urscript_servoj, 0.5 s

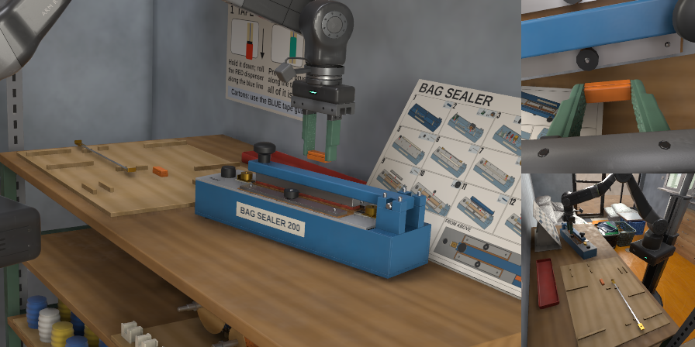R joints 31 53 58 0 69 -24, 571 -380 145, 0 0 -100, 12 99 0, 43. Torso joints 523. Base. Camera -607 -1275 461, 73 64 -24, 67 -75 4
servoj([0.5368, 0.9192, 1.0119, 0.0027, 1.2050, -0.4224])
rq_move(155)
set_torso([0.523])
set_base([0.000, 0.000, 0.0000])

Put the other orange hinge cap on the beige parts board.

servoj([0.3462, 0.8613, 1.1961, 0.0045, 1.0810, -0.1915])
rq_move(178)
set_base([0.000, 0.000, -0.0001])
